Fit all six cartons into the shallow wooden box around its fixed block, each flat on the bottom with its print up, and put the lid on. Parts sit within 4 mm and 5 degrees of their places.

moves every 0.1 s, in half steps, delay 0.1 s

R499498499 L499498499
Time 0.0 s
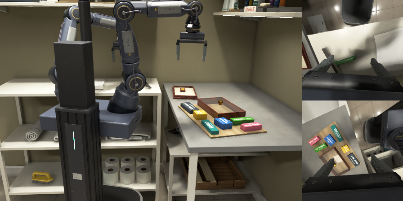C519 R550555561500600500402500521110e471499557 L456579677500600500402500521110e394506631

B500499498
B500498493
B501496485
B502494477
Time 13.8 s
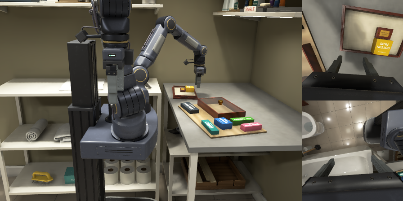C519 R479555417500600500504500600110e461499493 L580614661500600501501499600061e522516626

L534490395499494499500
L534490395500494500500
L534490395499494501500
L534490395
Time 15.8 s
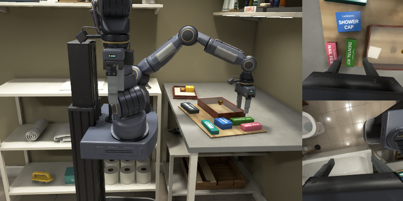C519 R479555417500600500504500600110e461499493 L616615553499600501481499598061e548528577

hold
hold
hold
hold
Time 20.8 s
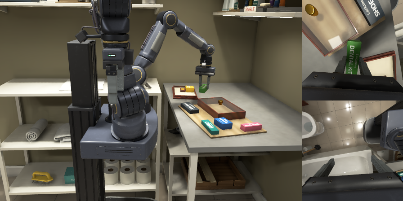C519 R479555417500600500504500600110e461499493 L583610638500600500408500538035e522510611

L459508601503468500500
L461514595501470501500
L465520585500472500500
L471524566500478500500
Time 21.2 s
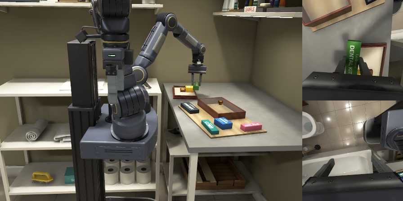C519 R479555417500600500504500600110e461499493 L575613660500600500401500516035e523512617

L480524545500486500500
L492514520500494500500
hold
hold
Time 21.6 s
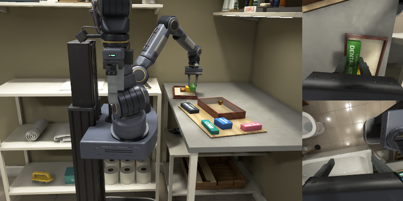C519 R479555417500600500504500600110e461499493 L572617668500600500400500507035e525516622

hold
hold
hold
L498498496
hold
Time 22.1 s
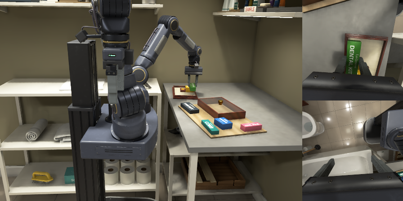C519 R479555417500600500504500600110e461499493 L572617668500600500400500507035e525516622

hold
hold
L500504500501498499500
L500512500
L499520501
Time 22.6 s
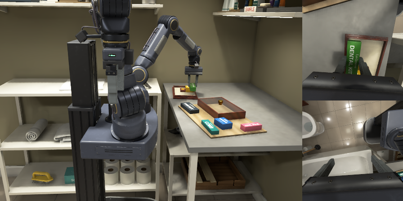C519 R479555417500600500504500600110e461499493 L572617668500600500400500506035e525516622

L499526501
L500530500
L499530499
L499524499
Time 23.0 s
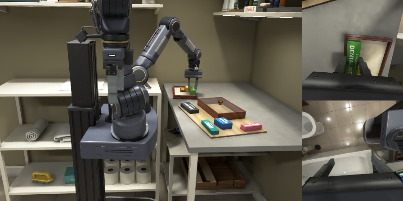C519 R479555417500600500504500600110e461499493 L572623668500600500400500506035e528518623

L499518499
hold
L499502499
hold
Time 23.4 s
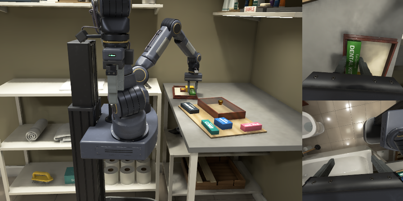C519 R479555417500600500504500600110e461499493 L572627668500600500400500506035e529520623

hold
L497498500500500500511
hold
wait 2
L500496500
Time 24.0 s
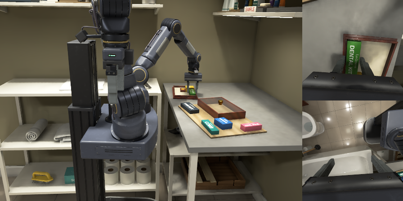C519 R479555417500600500504500600110e461499493 L572627668500600500400500506046e529520624

L500476500
L500456492
L500456456500498500500
L498470419500496500500
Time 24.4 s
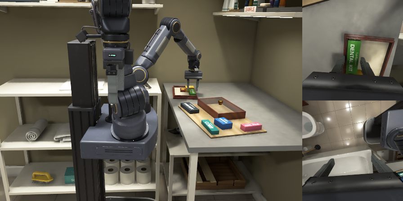C519 R479555417500600500504500600110e461499493 L572622667500600500400500506046e527518622

L500480400500494500500
L500488394500494500500
L499494392500494500500
L500494394500496500500e484478455
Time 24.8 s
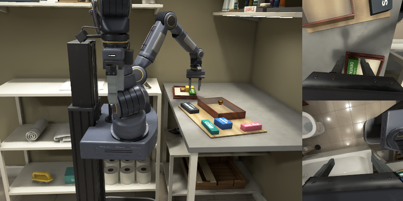C519 R479555417500600500504500600110e461499493 L572618647500600500400500502046e521510613

L502494392500496500500
L500496391499494501500
L500496391499494501500
L502496392500494500500
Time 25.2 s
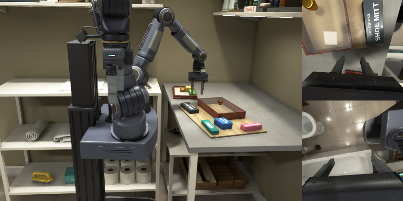C519 R479555417500600500504500600110e461499493 L572617624500600501400500498046e517506604

L500496391500494500500
L499496395
L500496391497496500500
L500496394497494500500
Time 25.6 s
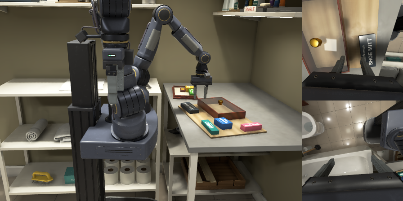C519 R479555417500600500504500600110e461499493 L573616600500600501400500494046e516504595

L500494391499494499500
L502494392500494500500
L502496392500494500500
L500498391500494500500
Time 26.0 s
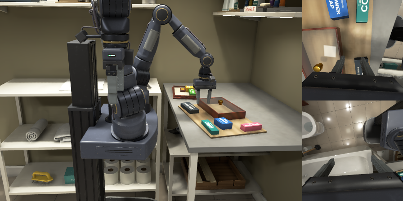C519 R479555417500600500504500600110e461499493 L573615576500600501401500490046e516503584

L500498391499494499500
L500500394497496500500
L500504400497496500500
L502508407499496499500
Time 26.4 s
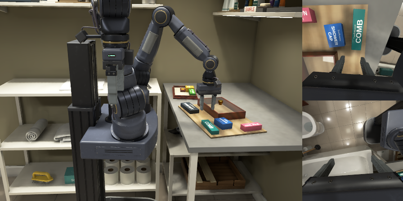C519 R479555417500600500504500600110e461499493 L573615552500600501401500486046e516506571

L500512426500496500500
L498514452
L499508477
L500502494
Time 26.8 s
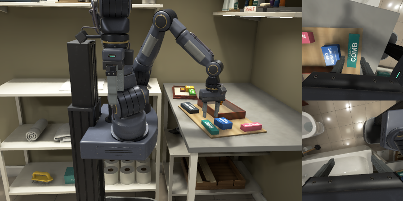C519 R479555417500600500504500600110e461499493 L573618536500600501401500483046e518509560

hold
hold
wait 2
L499498504
L499498507
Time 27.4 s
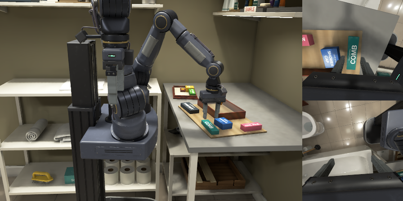C519 R479555417500600500504500600110e461499493 L573618535500600500401500483046e518510560

hold
hold
hold
L500514500
